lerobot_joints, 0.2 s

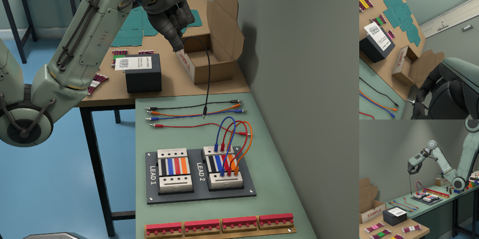R joints -13 8 138 30 -104 -61, 491 191 263, 46 -1 -89, 12 99 5, 0, tips 22 44 130, 25 65 131, 8 54 76, -13 51 68. Torso joints 676. Base. Camera 416 -525 633, 8 77 -64, 100 -9 1
{"j1.pos": -12.7, "j2.pos": 7.5, "j3.pos": 137.8, "j4.pos": 29.5, "j5.pos": -104.3, "j6.pos": -61.1, "grip.pos": 0, "thumb_x.pos": 22.3, "thumb_y.pos": 43.7, "thumb_z.pos": 129.6, "index_x.pos": 25.3, "index_y.pos": 65.1, "index_z.pos": 131.3, "middle_x.pos": 8.3, "middle_y.pos": 54.5, "middle_z.pos": 75.7, "ring_x.pos": -13.4, "ring_y.pos": 51.5, "ring_z.pos": 67.6, "t1.pos": 676.1, "forward.pos": 0.0, "left.pos": 0.0, "turn_left.pos": 0.0}

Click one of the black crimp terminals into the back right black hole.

{"j1.pos": -10.9, "j2.pos": 8.8, "j3.pos": 136.6, "j4.pos": 32.7, "j5.pos": -106.9, "j6.pos": -65.4, "grip.pos": 0, "thumb_x.pos": 23.8, "thumb_y.pos": 54.5, "thumb_z.pos": 123.7, "index_x.pos": 26.7, "index_y.pos": 56.0, "index_z.pos": 126.2, "middle_x.pos": 8.3, "middle_y.pos": 54.6, "middle_z.pos": 75.7, "ring_x.pos": -13.3, "ring_y.pos": 50.7, "ring_z.pos": 68.0, "t1.pos": 676.1, "forward.pos": -0.2, "left.pos": 0.0, "turn_left.pos": 0.0}
